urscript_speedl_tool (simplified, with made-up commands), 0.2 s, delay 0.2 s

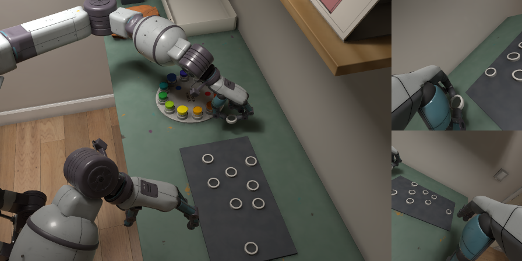R -80 861 495, 0 100 0, 100 0 6, 119, tips 21 -14 152, 30 130 154, 6 130 155. L 125 1022 973, 3 100 0, -100 3 8, 17, tips 24 -32 133, 26 -83 135, 9 -56 78. Base. Camera 1088, 0 74 67, 100 0 0

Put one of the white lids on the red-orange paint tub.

right: speedl(in_tool([0.000, 0.000, 0.000, 0.00, 0.00, 0.00]), a=5)
right: rq_move(0)
right: set_thumb([0.000, 0.000, 0.000])
right: set_index([0.000, 0.000, 0.000])
right: set_middle([0.000, 0.000, 0.000])
left: speedl(in_tool([-0.184, 0.063, -0.002, 0.01, 0.00, -0.05]), a=5)
left: rq_move(251)
left: set_thumb([0.000, 0.000, 0.000])
left: set_index([0.000, 0.000, 0.000])
left: set_middle([0.000, 0.000, 0.000])
set_base([0.000, 0.000, 0.00])
